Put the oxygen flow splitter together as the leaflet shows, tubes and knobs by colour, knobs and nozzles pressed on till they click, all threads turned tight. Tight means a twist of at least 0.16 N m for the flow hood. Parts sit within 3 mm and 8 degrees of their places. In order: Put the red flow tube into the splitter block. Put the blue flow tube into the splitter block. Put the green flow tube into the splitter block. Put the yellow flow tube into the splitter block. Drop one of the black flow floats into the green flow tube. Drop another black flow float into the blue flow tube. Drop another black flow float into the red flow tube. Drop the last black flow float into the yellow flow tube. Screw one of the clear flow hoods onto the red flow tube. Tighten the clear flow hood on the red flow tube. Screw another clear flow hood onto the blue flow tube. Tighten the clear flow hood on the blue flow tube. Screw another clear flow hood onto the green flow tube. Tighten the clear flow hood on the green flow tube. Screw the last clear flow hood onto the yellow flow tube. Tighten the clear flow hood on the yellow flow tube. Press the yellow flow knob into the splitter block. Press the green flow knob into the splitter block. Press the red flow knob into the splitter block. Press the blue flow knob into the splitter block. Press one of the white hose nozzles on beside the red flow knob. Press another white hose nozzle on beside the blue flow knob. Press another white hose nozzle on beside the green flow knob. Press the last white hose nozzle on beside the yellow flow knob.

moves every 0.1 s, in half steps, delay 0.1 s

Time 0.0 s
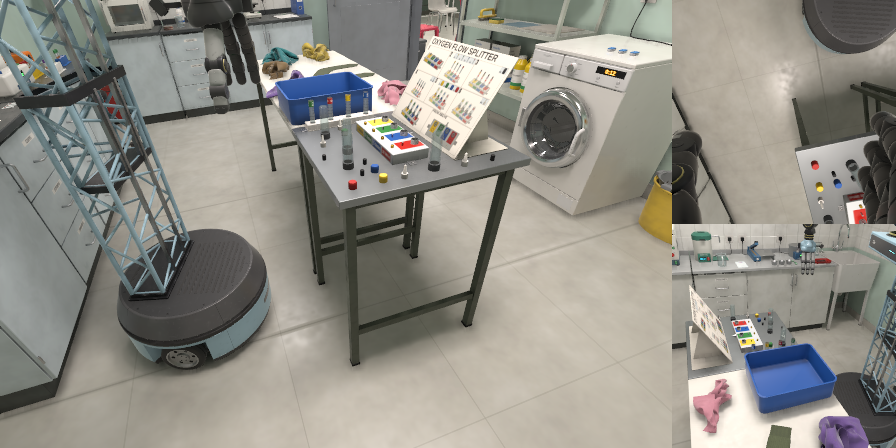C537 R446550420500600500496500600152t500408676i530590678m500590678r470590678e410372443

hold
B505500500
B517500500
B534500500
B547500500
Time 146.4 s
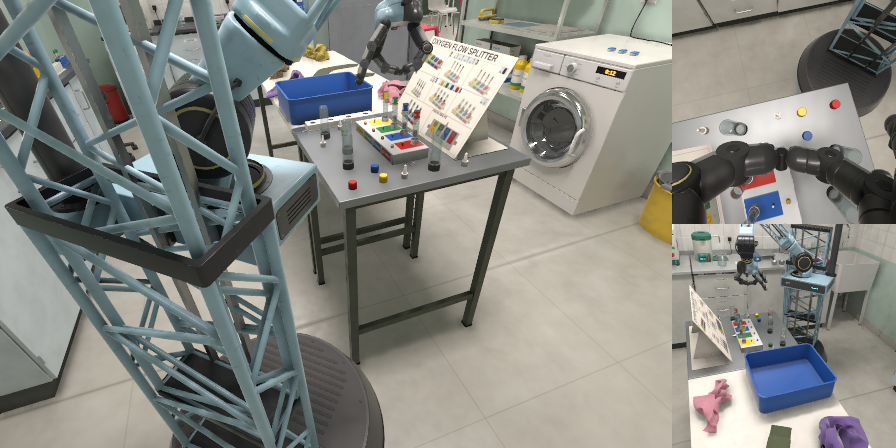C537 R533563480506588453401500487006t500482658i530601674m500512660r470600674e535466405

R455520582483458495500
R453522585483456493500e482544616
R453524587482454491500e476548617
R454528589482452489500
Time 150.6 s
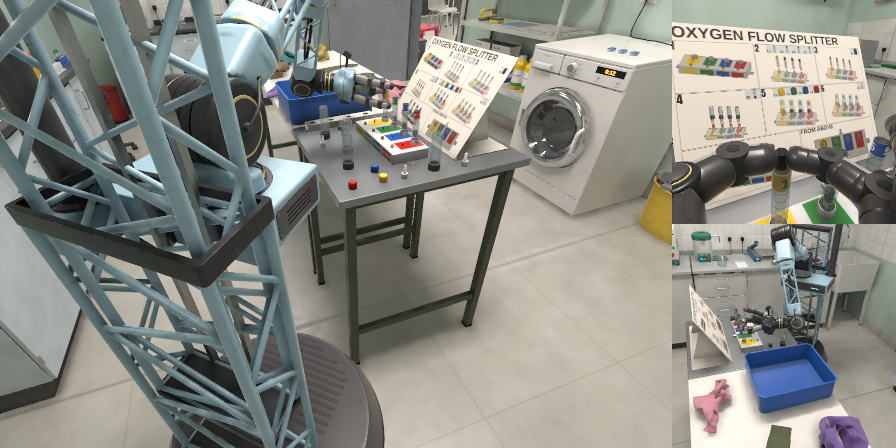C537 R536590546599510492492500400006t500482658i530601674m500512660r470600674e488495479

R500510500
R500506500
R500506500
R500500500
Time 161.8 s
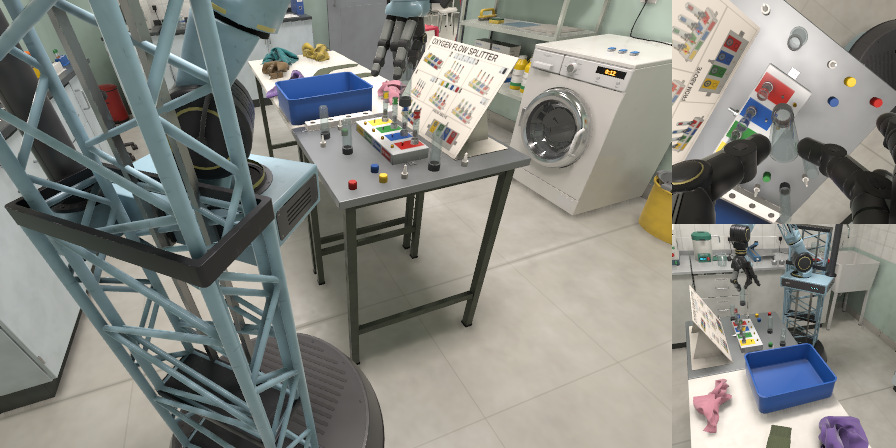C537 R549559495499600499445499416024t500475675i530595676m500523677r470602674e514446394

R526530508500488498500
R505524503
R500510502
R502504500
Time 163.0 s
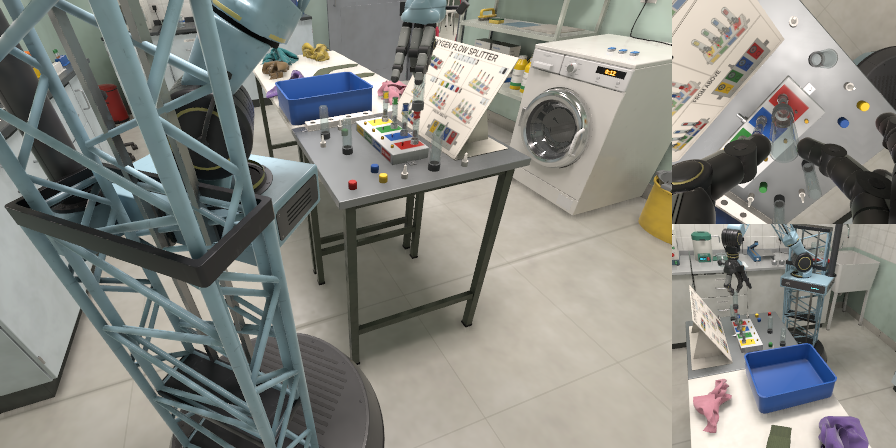C537 R552566497500600498449498414024t500475675i530594677m500523677r470602674e520451396

R498550500
R500560502
R500562500
R500556498
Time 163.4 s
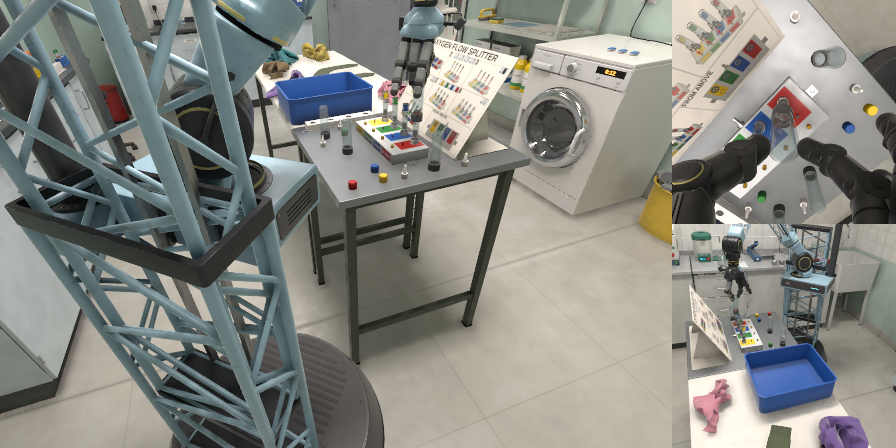C537 R552576497500600498450498414024t500475675i530594677m500523677r470602674e524455399

R498546498
R500534500
R500520500
R500508500
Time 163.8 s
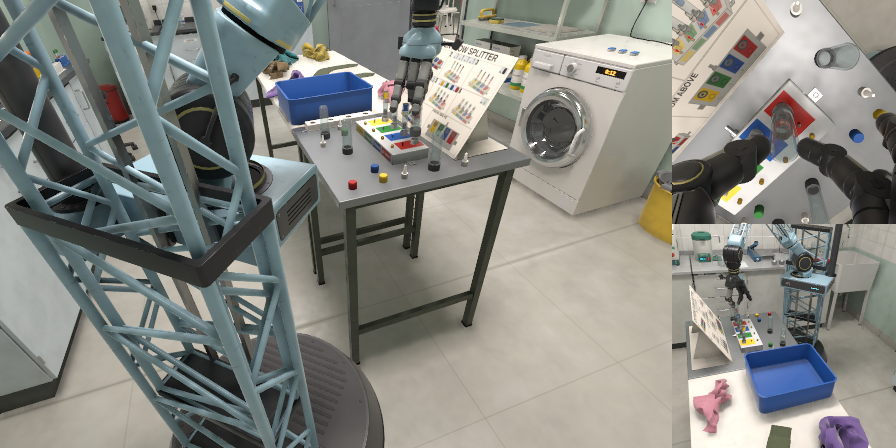C537 R552585497500600498450498414024t500475675i530594677m500523677r470602674e526457401

hold
hold
hold
R500502500
R500506500
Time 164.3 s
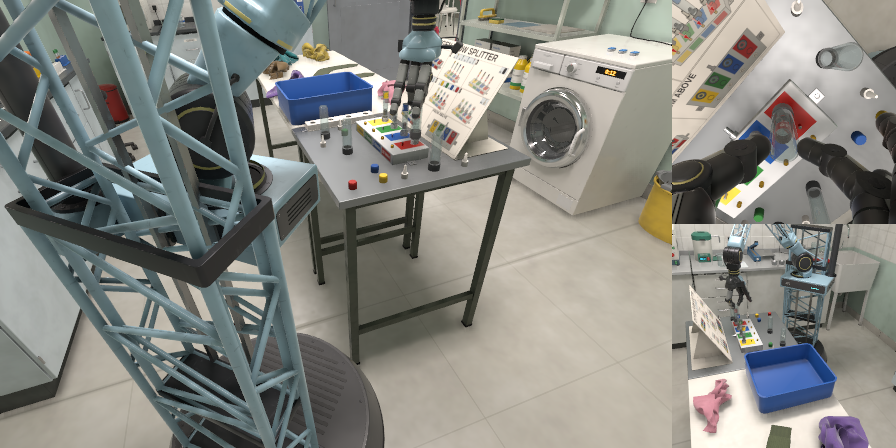C537 R552585497500600498450499414024t500475675i530594677m500523677r470602674e526457401

R500510500
R500512500
R500510500
R500508500
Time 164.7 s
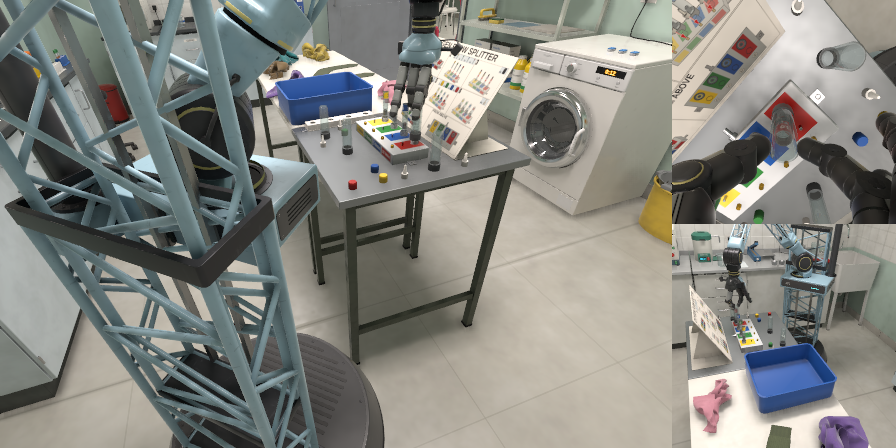C537 R552588497500600498450499414024t500475675i530594677m500523677r470602674e527458402

R500504498
R500504498
R500506500
R500506500
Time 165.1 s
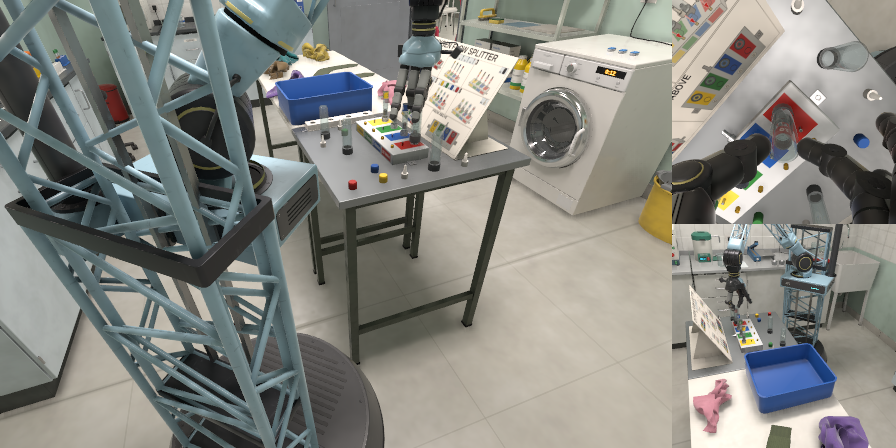C537 R552589497500600498449499414024t500475676i530594677m500522677r470602674e528459402

R500506500
R500500500
hold
hold
hold
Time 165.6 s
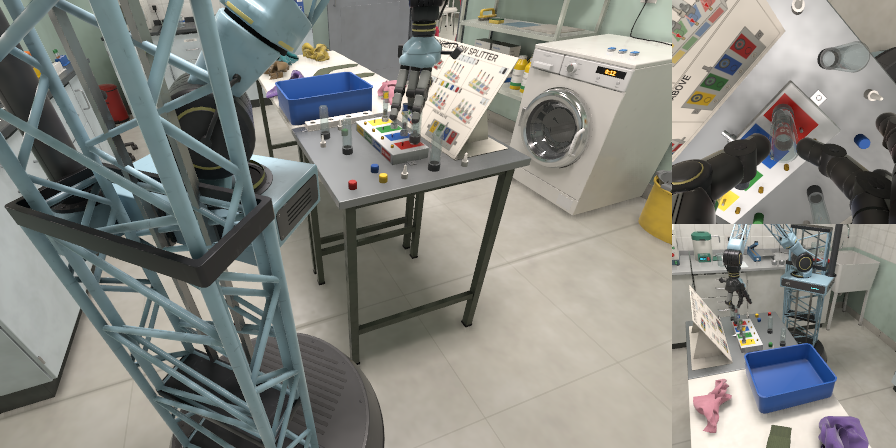C537 R552589497500600498450499414024t500475676i530594677m500522677r470602674e528459402

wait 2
R500500500500536500500
R500500500500572500500
R498500500500594500500
R500500500500600500500
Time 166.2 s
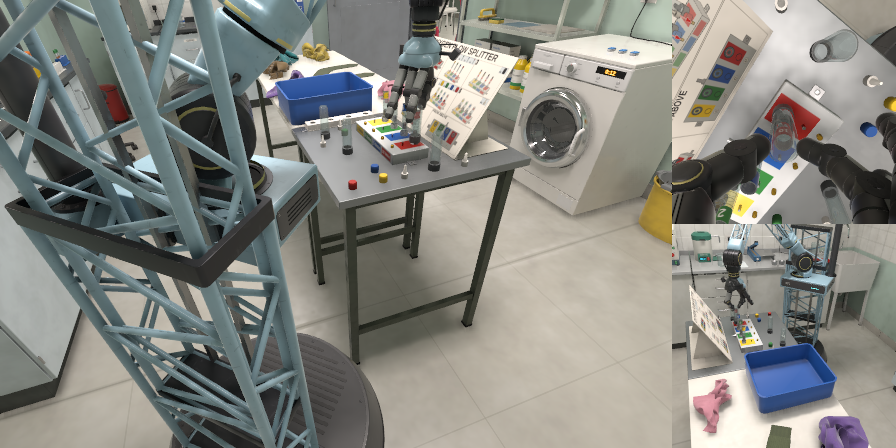C537 R552589497499600499420499441024t500475676i530594677m500522677r470602674e523456405

R500500500502604500500
R500500500502604500500
R500500500500602500500
R500500500498600500500
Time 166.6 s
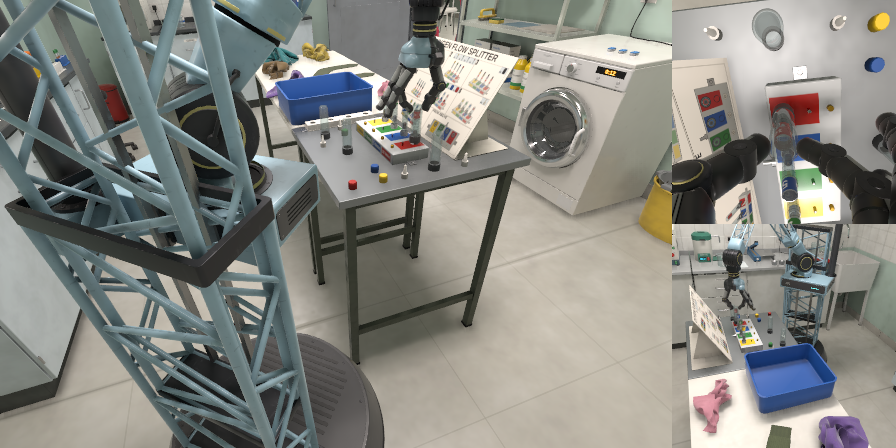C537 R552589497499600500400499501024t500475676i530594677m500522677r470602674e516452410

R500500500498598498500
R500500500500598498500
R498500500500598498500
R498500500500598500500
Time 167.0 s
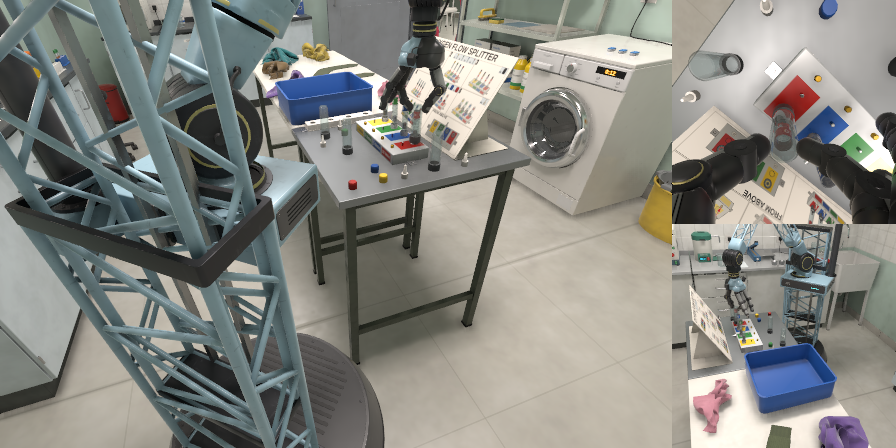C537 R552589497500600500431500572024t500475676i530594677m500522677r470602674e508449416

R500500500500598500500
R500500500500598500500
R498500500500598500500
R498500500500598500500
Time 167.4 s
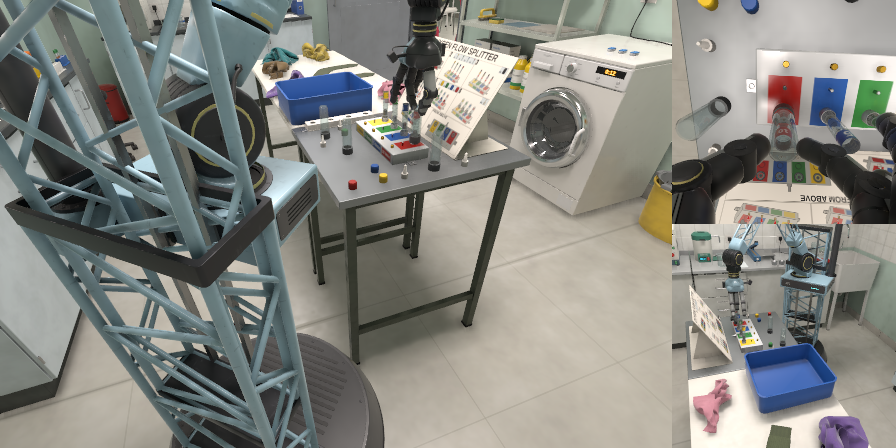C537 R552589497500600500493500600024t500475676i530594677m500522677r470602674e502448421

R498500500498598500500
R498500500498598500500
R500502500500598500500
R500500500500598500500e479498518
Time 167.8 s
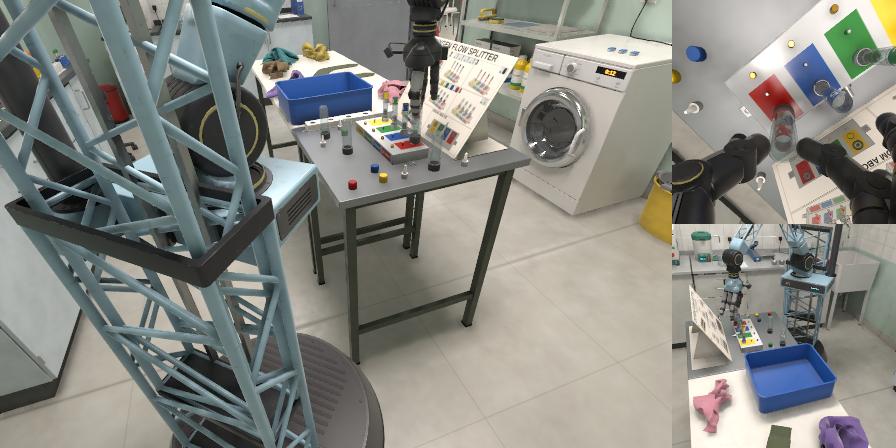C537 R552589497500600500559500581024t500475676i530594677m500522677r470602674e496448426

R500500500500598500500
R500502500500598500500
R498500500500598500500
R498500500498598500500
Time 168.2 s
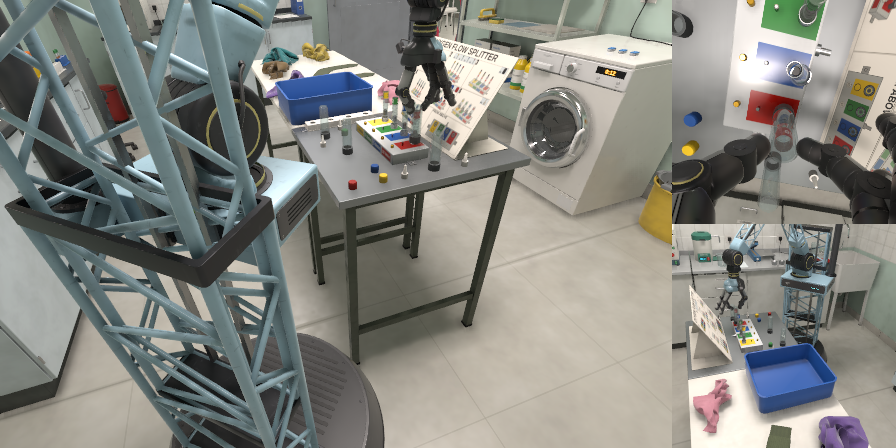C537 R552589496500600500595500532024t500475676i530594677m500522677r470602674e491447430

R498500500498598500500
R498500502500600500500
R500500500500600500500
R500500500500598500500
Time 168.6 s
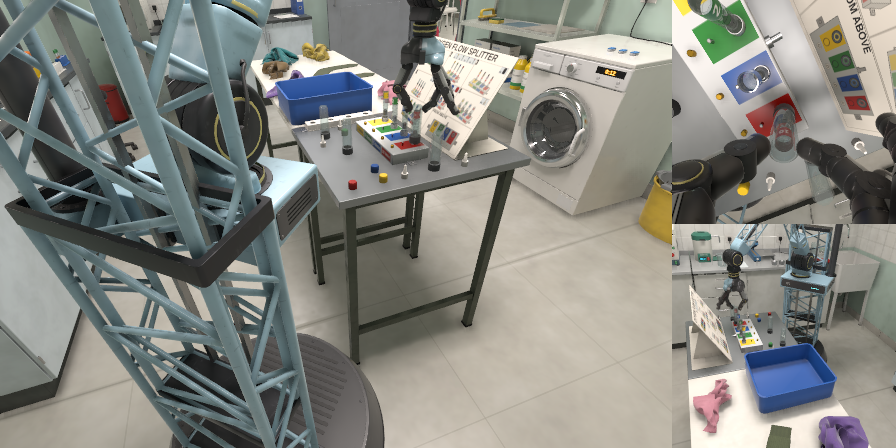C537 R552589496499600500589501455024t500475676i530594677m500522677r470602674e486448435

R500502500500598500500
R500500500500598500500
R500500500498598500500
R500500500498598500500
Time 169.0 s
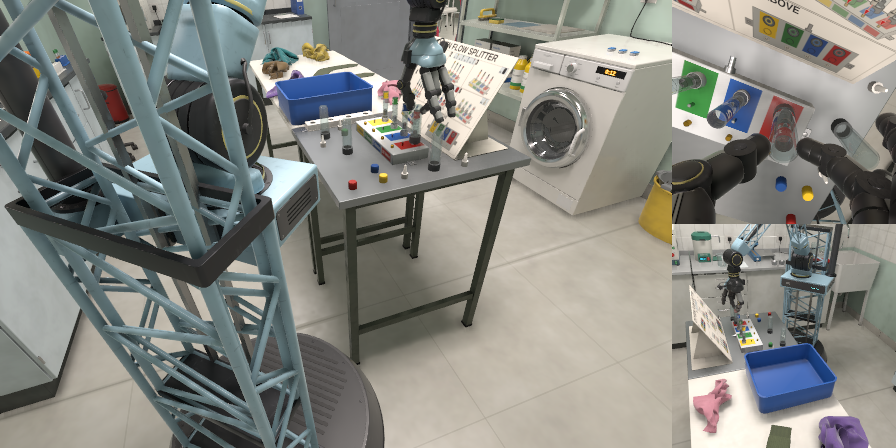C537 R552589496499600500547500412024t500475676i530594677m500522677r470602674e480449441

R500500500500598498500
R500500500500600498500
R500500500500602500500
R500500500500600500500e474514526
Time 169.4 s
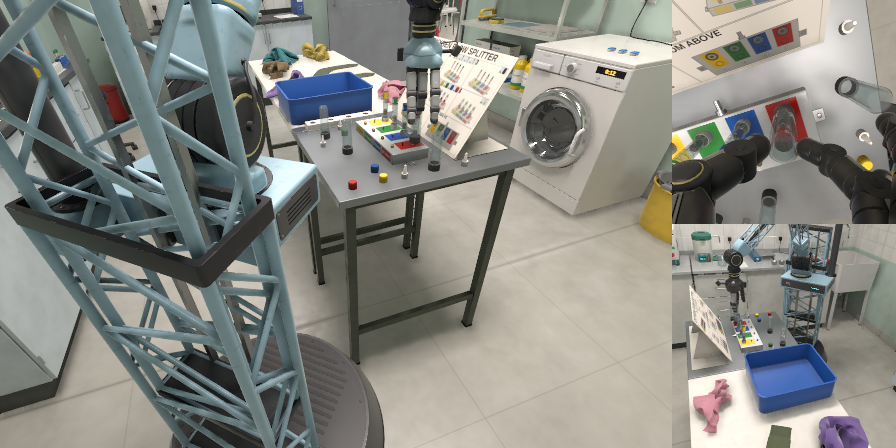C537 R552589496500600500478500402024t500475676i530594677m500522677r470602674e473452447

R500500500498592500500
R500500500498564500500
R500500500500532500500t500512495m500482493r500506497
Rt500505498m500492497r500503499
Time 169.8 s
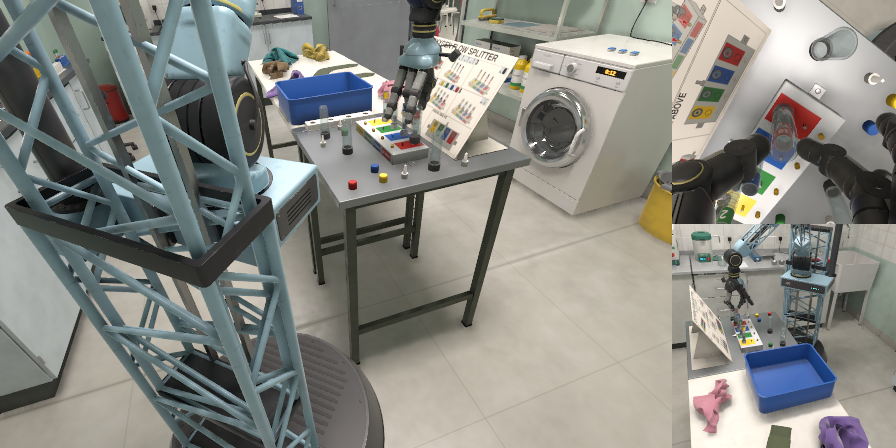C537 R552589496499600499429499429024t500475676i530594677m500522677r470603674e470454451

R500496500500498500500t500499500m500499500r500499500
R500490500500472500500m500501500
R500484500500440500500
R500482498500414500500t500499500m500500499
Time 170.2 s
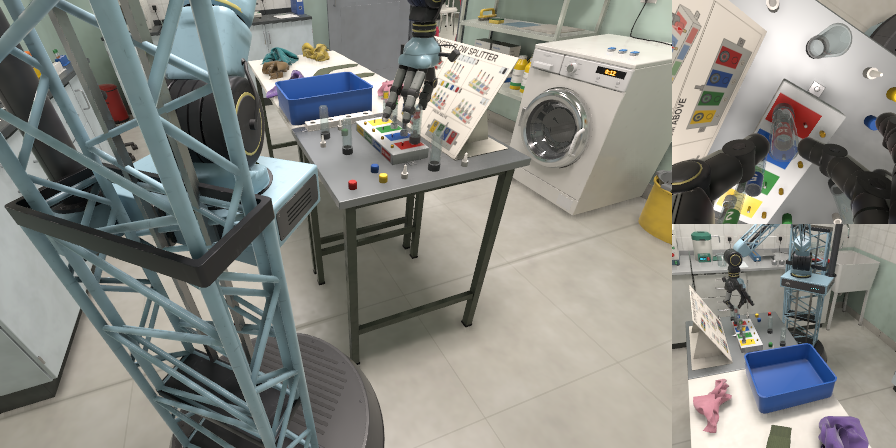C537 R552589497500600500438499421028t500473676i530594677m500524678r470598676e471452448

R500486500500402500500t500498500i500506497m500501500r500510495
R500492500500398500500t500495500i500510495m500505500r500514492
R500496500500398500500i500517491r500518488
R500498500500400500500i500518489r500520486
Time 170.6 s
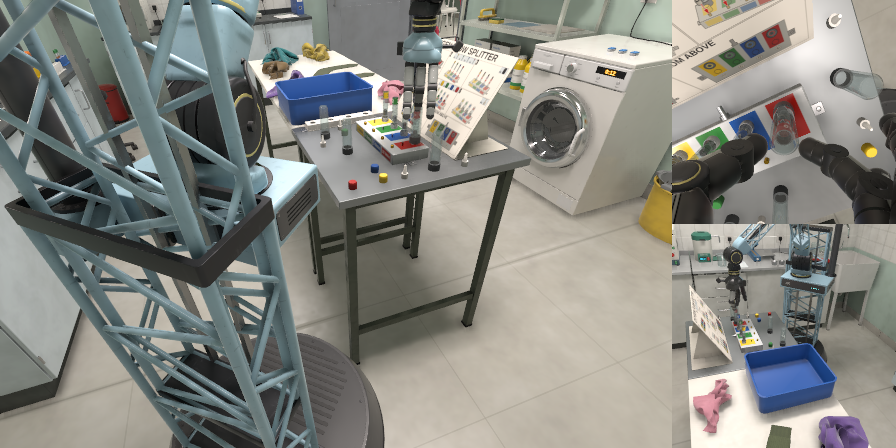C537 R552586496500600499511499401035t500469676i530604672m500528677r470606672e476449442

R500500500500402500500i500516489r500514489
R502498500500402502500i500512491m500501501
R502498500500402502500i500508493r500505496
R502500500502402502500i500505495r500506495
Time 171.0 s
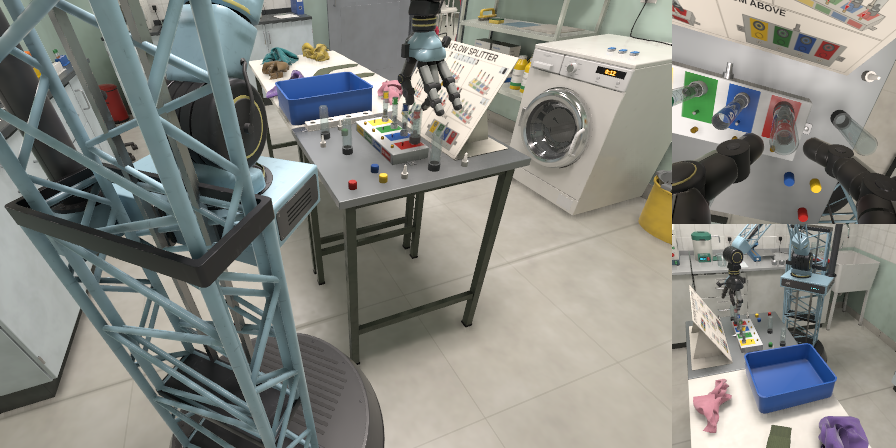C537 R552586496500600499573500432038t500468676i530621660m500530678r470615665e482448437

R498500500502402500500r500505496
R498500498500402500500r500505496
R500500500500402500500r500505496
R502500500500402500500r500505496
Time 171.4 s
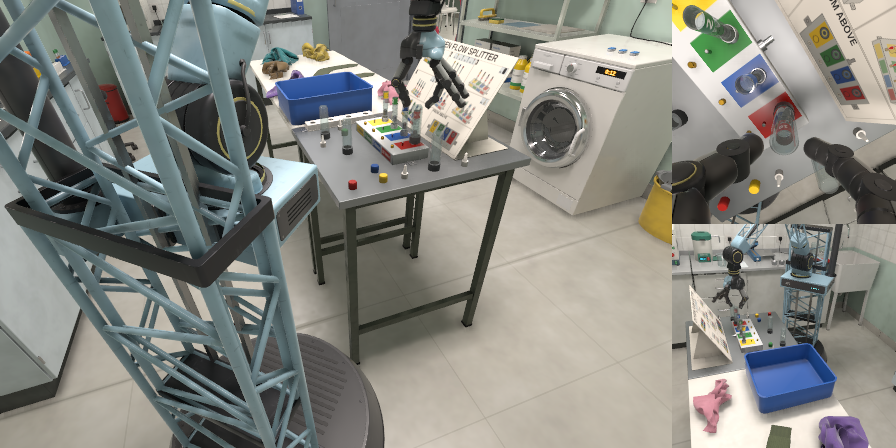C537 R552586497500600499600500495038t500468676i530624657m500530678r470620661e487447432

R502498500500402500500r500504496
R498498500500402502500r500503497
R500500500500402502500e532500473
R500502498500402500500
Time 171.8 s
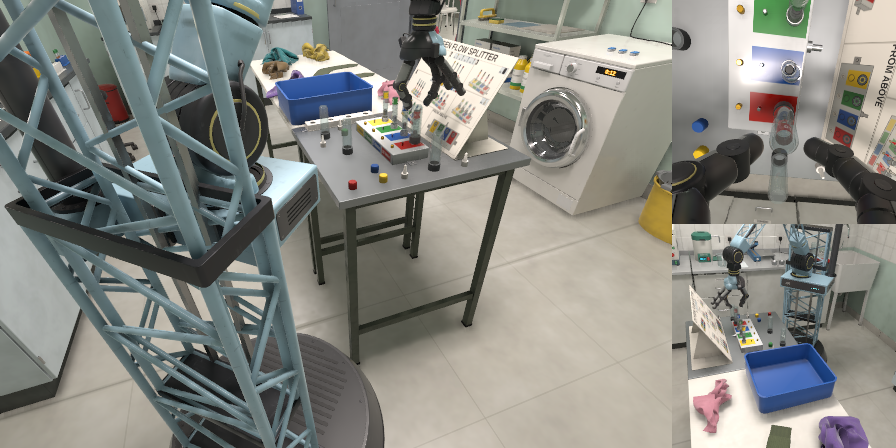C537 R552586497500600499584501553038t500468676i530624657m500530678r470624658e492446427

R500500498500402500500
R498500500500402500500
R500500500500402502500
R500500500500402502500
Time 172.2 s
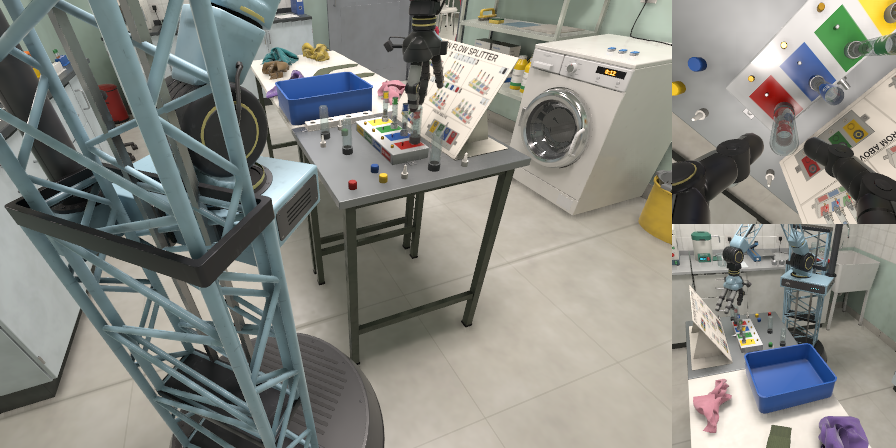C537 R552586497500600499530501595038t500468676i530624657m500530678r470624657e498447422

R500498500500402500500
R500500500500402500500
R500500500500402500500
R500500500500404500500
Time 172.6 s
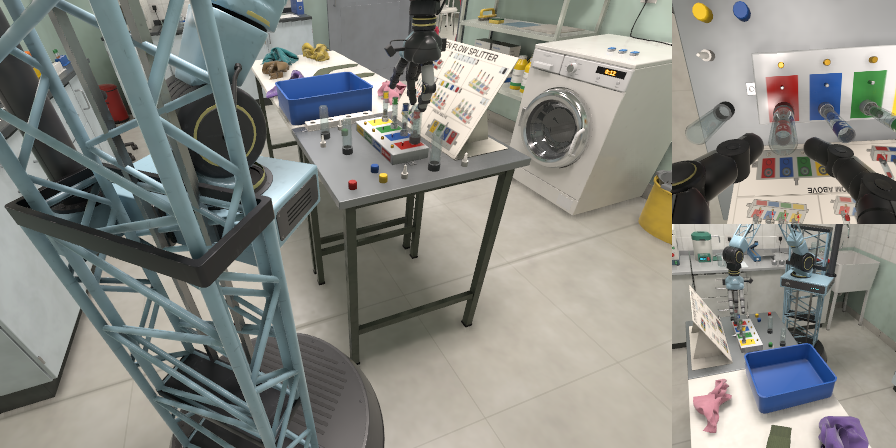C537 R552586497500600499461501592038t500468676i530624657m500530678r470624657e503447418

R500500500500404500500
R500500498500402502500e536508472
R500500498500402502500
R500500500500402500500
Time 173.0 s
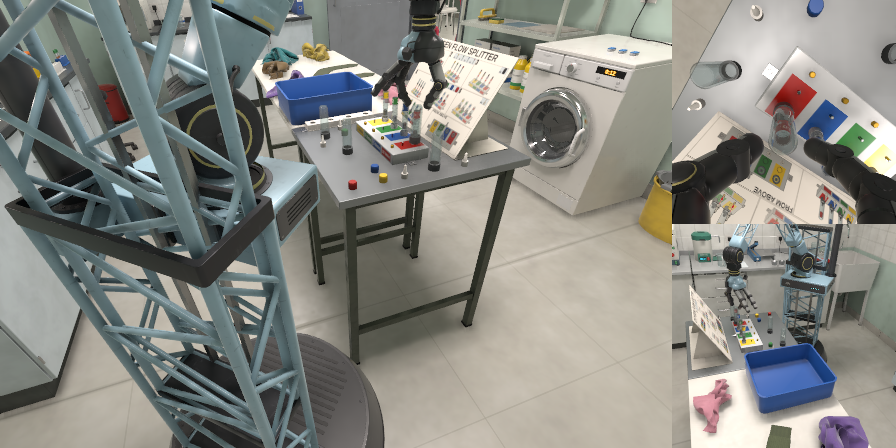C537 R552586497500600499411500545038t500468676i530624657m500530678r470624657e510449413

R498502500500400500500
R500506500500398500500
R502508498500398500500
R500508500500398500500
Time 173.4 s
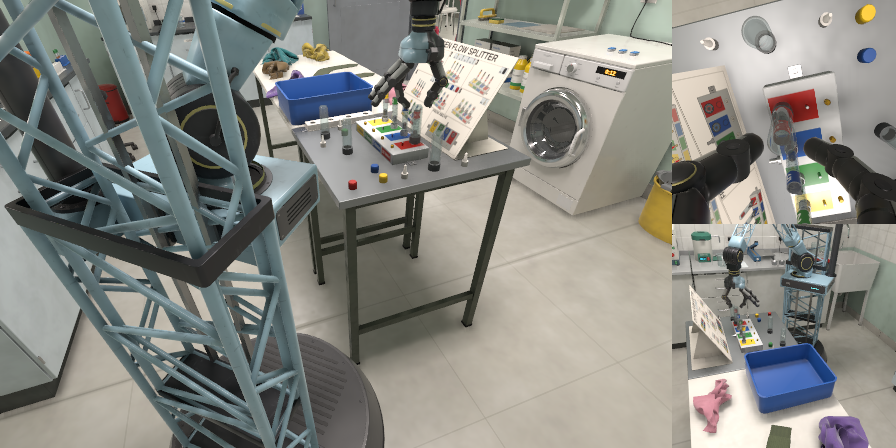C537 R552586496500600499403500476038t500468676i530624657m500530678r470624657e516452408

R500510500500400500500t500504500m500496500
R502512500500406502500t500505500m500494500
R500510500500426502500t500505500m500494500e539524478
R500506500500460500500t500505500m500495500e522514486
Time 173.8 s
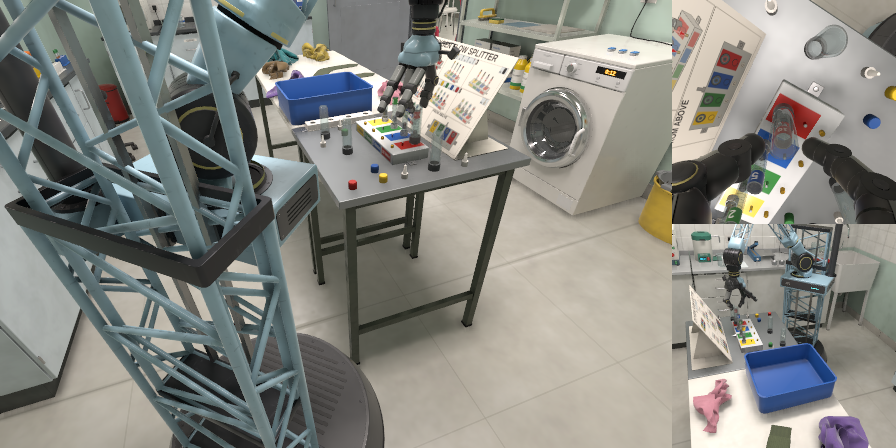C537 R552589496499600499445499417029t500472676i530624657m500525678r470624657e525457403

Rt500502499i500500501m500497499
Rt500507498i500498503m500489496r500496504
Rt500512496i500493506m500482493r500493506
Rt500514495m500479492r500493506
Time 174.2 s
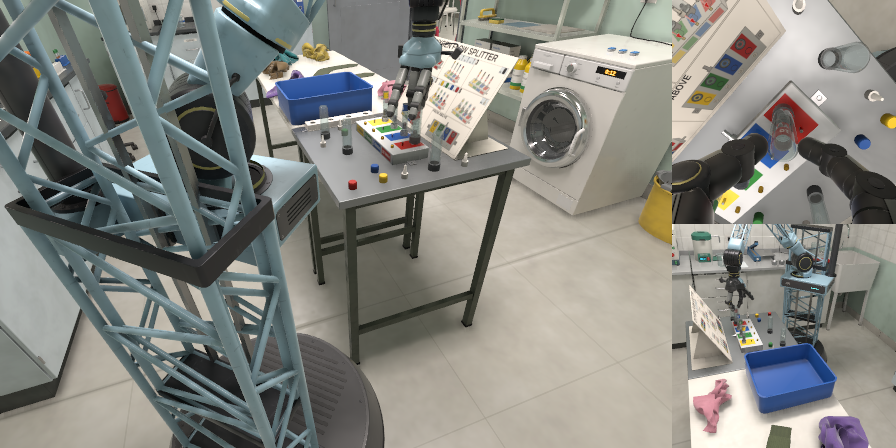C537 R552589496500600499450499414026t500473676i530624658m500523678r470623658e526457403

Rt500515495i500490508m500479492r500492506
R500500500500504500500i500494504r500492506
R498500500500532500500i500496502r500492506
R498500500500566500500r500492505
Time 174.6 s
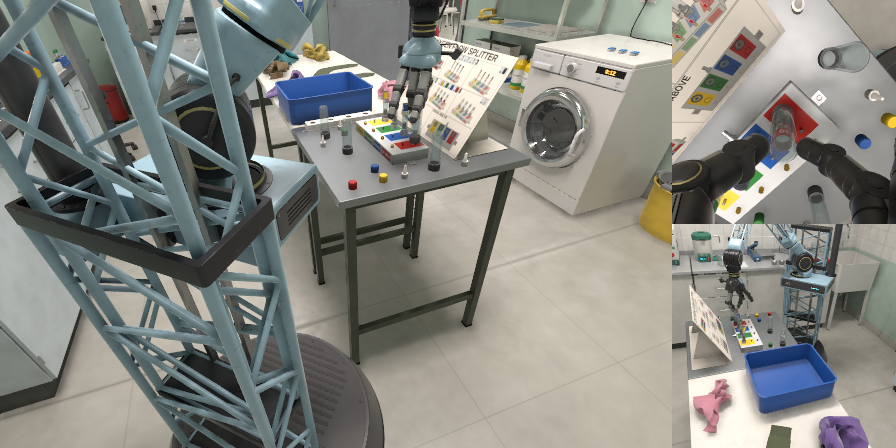C537 R552589496500600499443499418025t500474676i530606671m500522678r470612667e525457404

R498500500500590500500i500502499r500492505
R498500500500598500500r500493504
R498500500500602500500r500492504
R498500500500604500500
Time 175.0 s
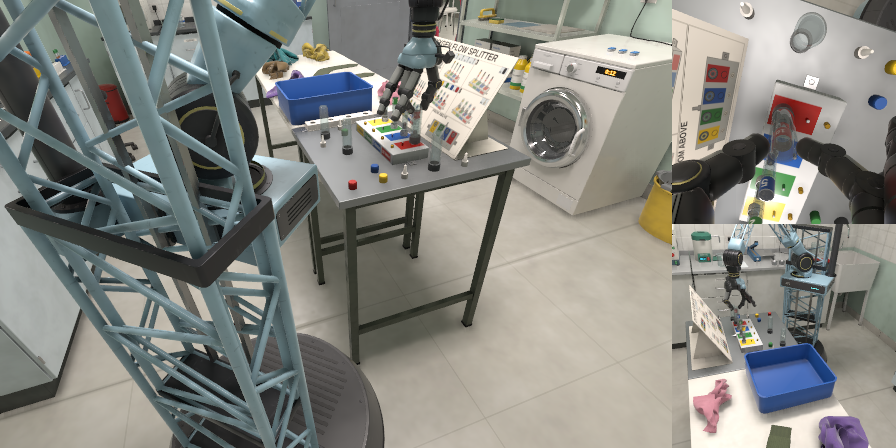C537 R552589497500600500404500472025t500474676i530607671m500522678r470603673e517453409

R498500500500602500500i500501499r500494503
R498500500500600500500r500494503
R498500500500598500500
R498500500498598500500
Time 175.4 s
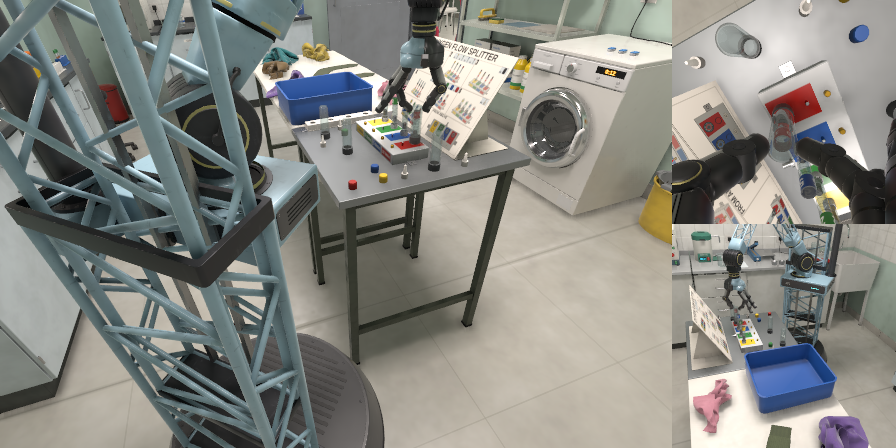C537 R552589497499600500406499534025t500474676i530604673m500522678r470596676e510450414

R498500500498598500500
R498500500500598500500
R498500500500598498500
R498500500500598498500
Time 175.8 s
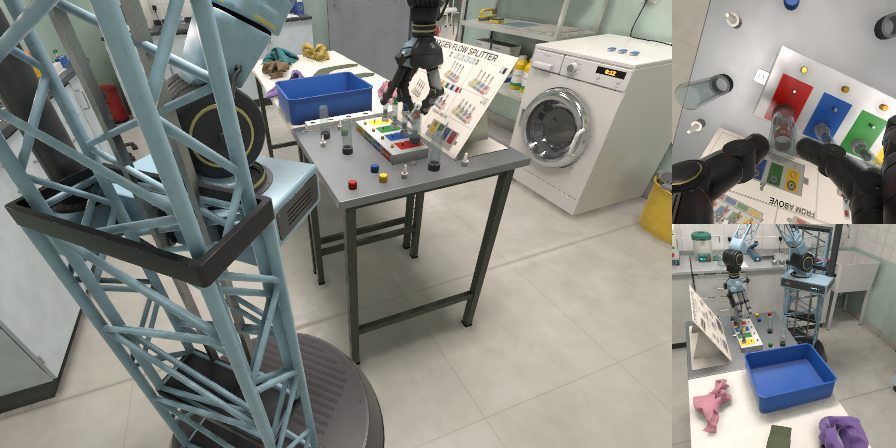C537 R552589497500600500450500586025t500474676i530603673m500522678r470595677e504448419

R498500500498600500500
R498500500500600500500
R498500500500598500500
R498500498500598500500
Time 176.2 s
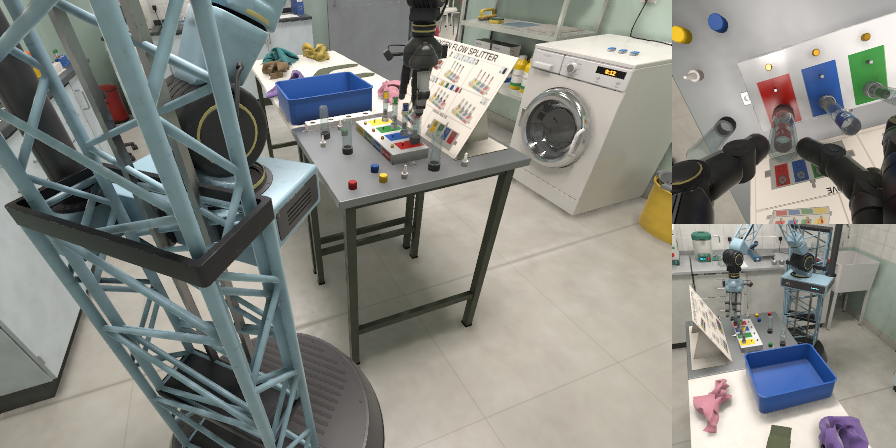C537 R552589497500600500526500596025t500474676i530603673m500522678r470595677e498448425

R498500500500598500500
R498500500500598500500
R498500500500598500500
R498500500500598500500
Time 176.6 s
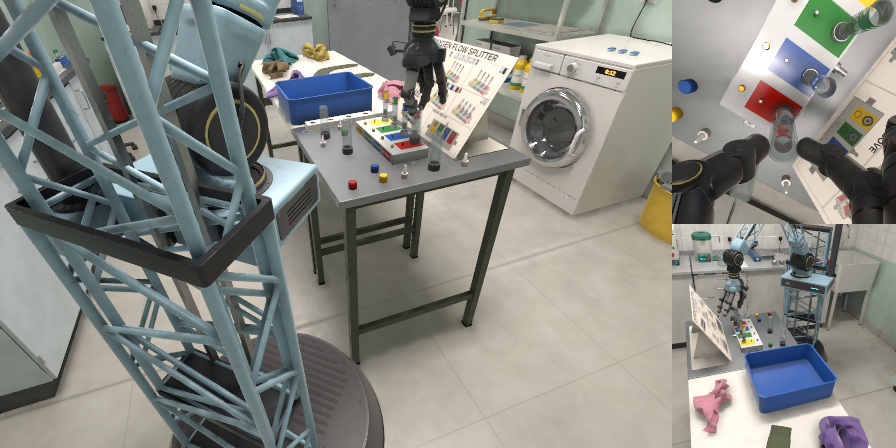C537 R552589497500600500577500564025t500474676i530603673m500522678r470595677e492447429

R498500500498598500500
R498500500498598500500e477502522
R498500500500598500500
R498500500500598500500
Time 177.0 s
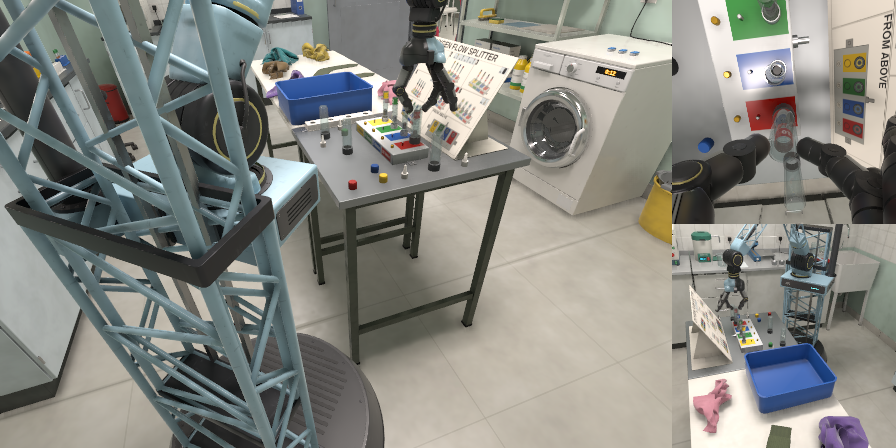C537 R552589496500600499600500490025t500474676i530603673m500522678r470595677e487448434

R496500501500598500500
R496500501500598500500
R496500501500598500500
R498500500500598500500
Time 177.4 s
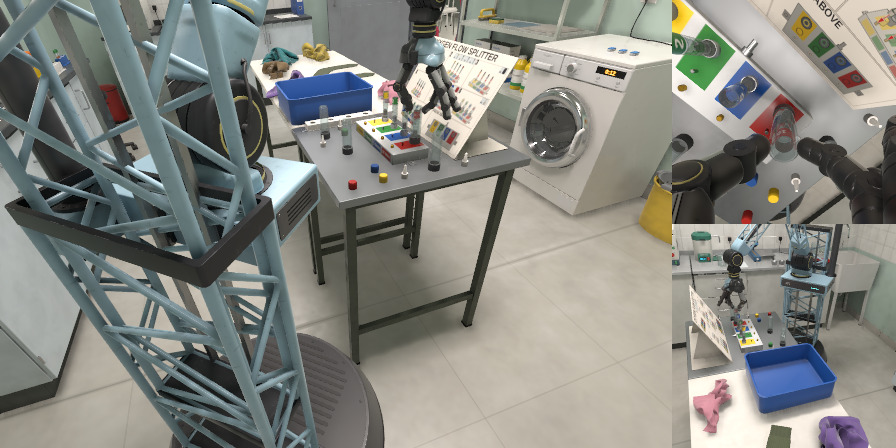C537 R552590496500600500576500435025t500475675i530603673m500523678r470595677e481449439

R498500500500600500500
R498500500500602500500
R498500500500602500500
R498500500500602500500
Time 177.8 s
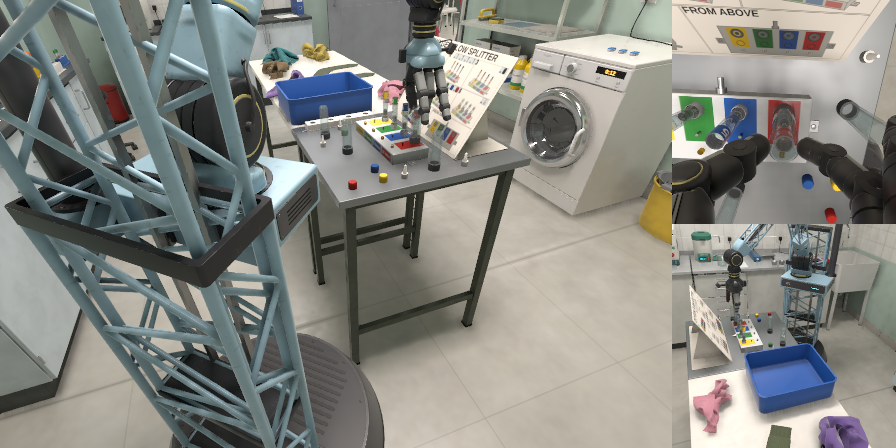C537 R552590496500600500514500401025t500475675i530603673m500523678r470595677e475451445

R498500500500602500500
R498500500498598500500
R498500500500592500500
R498500500500566500500
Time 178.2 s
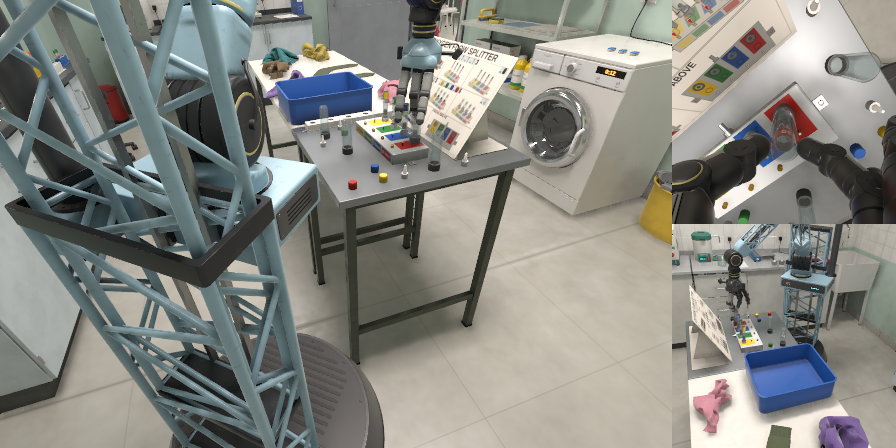C537 R552590496500600499440499420024t500475675i530603673m500523678r470595677e469454451

R498500500500532500500t500512496m500481493
R498498500t500506498i500502499m500491497
R498496500500496500500t500500499i500501500m500500501
R498490500500472500500t500499500m500501500
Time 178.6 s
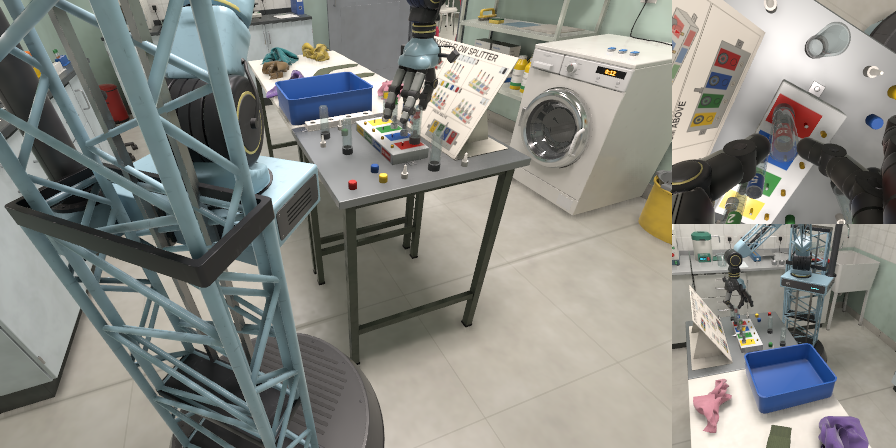C537 R552589496500600499429499430026t500474676i530603673m500523678r470595677e467455453

R498484500500438500500
R500482498500412500500t500500499i500499501m500501499
R502488498500400500500t500498500i500501499m500502500r500504498
R502492500500398500500t500496500i500509494m500505500r500514493
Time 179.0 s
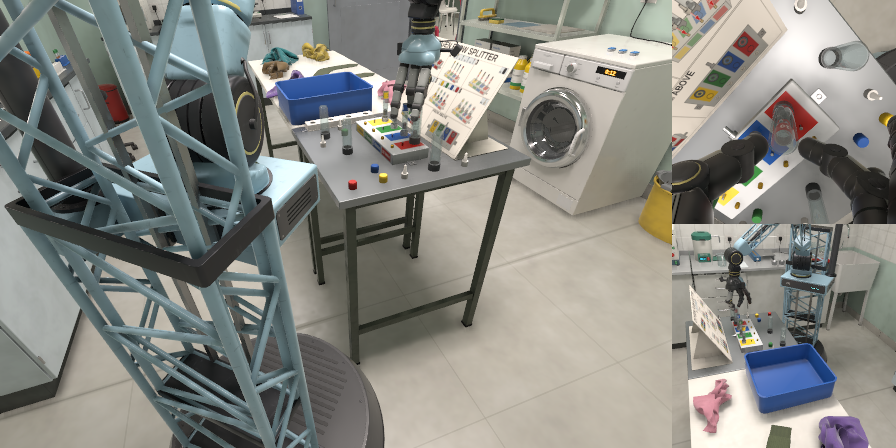C537 R552587496500600499467499406028t500473675i530603673m500524678r470595677e471451447

R500496500500400500500i500515489m500505500r500519489
R500498500500402502500t500497500i500516488r500516490
R500500500500402502500i500512491r500514490
R502500500500402500500i500508493r500512491
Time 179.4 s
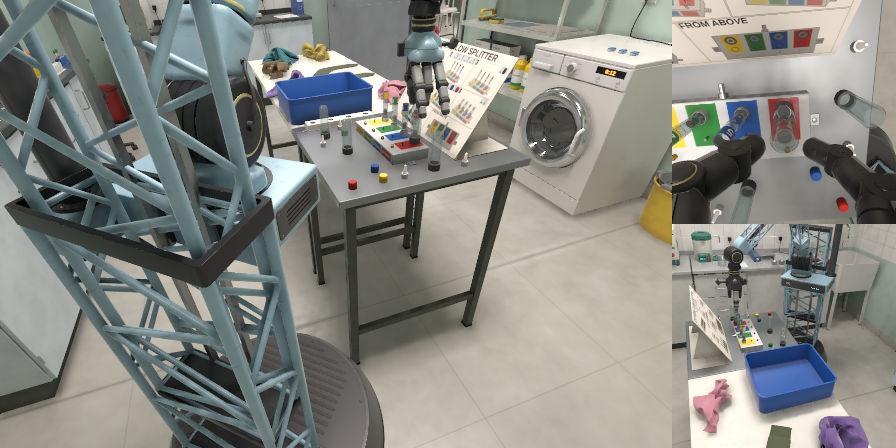C537 R552586496500600499537499407037t500469675i530618663m500529678r470613666e477449441

R500498500500402500500r500509493
R500500500500402500500i500503498
R500500500500402502500r500502498
R500500500500402502500
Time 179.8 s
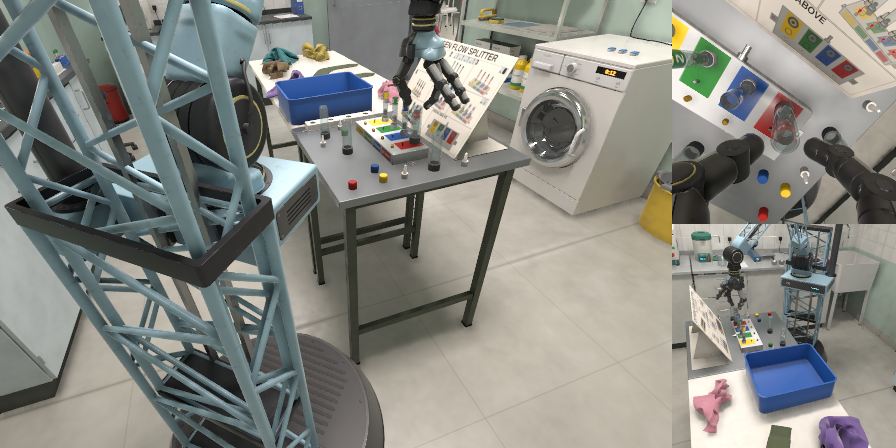C537 R552586497500600499592500461037t500469675i530624657m500530678r470624658e483447436

R500500500500402500500r500501499
R500500500500402500500r500503497
R500500500500402500500e532496471
R500498500500402502500
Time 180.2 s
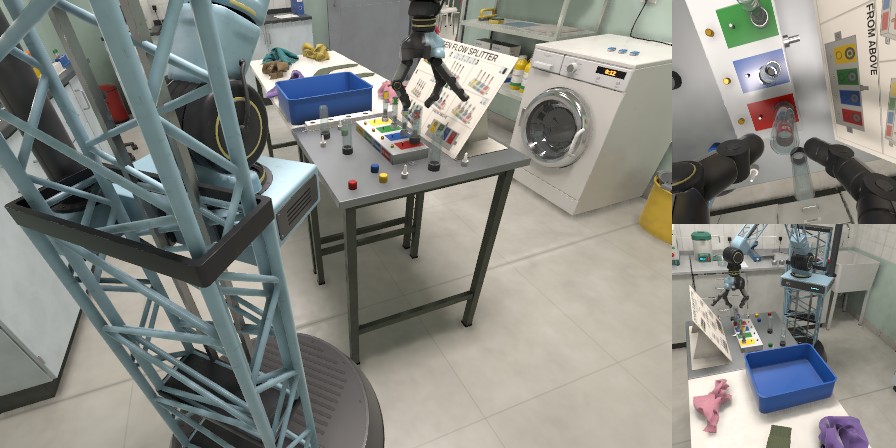C537 R552586497500600499595500530037t500469675i530624657m500530678r470623659e488447431

R500500498500402502500
R500500500500402502500
R500500500500402500500
R500500500500402500500
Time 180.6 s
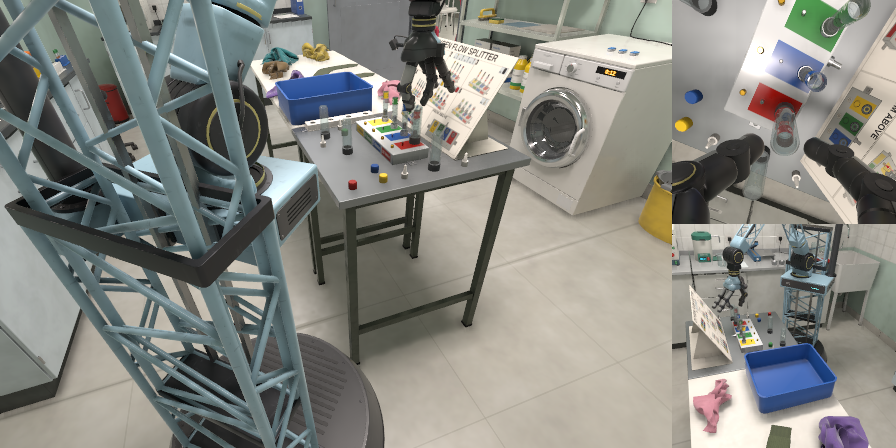C537 R552586497500600499554501584037t500469675i530624657m500530678r470622659e494446426

R500500500500402500500
R500500500500402502500
R500500500500402502500
R500500500500402500500
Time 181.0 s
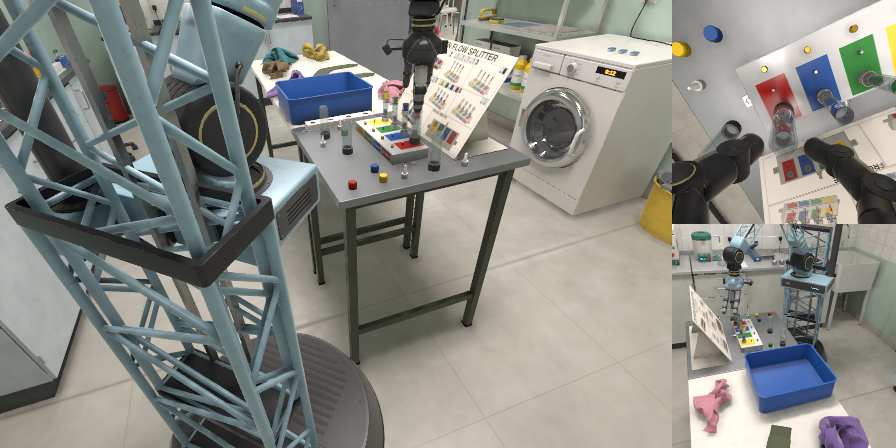C537 R552586497500600499486501599037t500469675i530624657m500530678r470622659e500447421

R500500500500402500500
R500500498500402500500
R500502498500404502500
R498500500500404502500
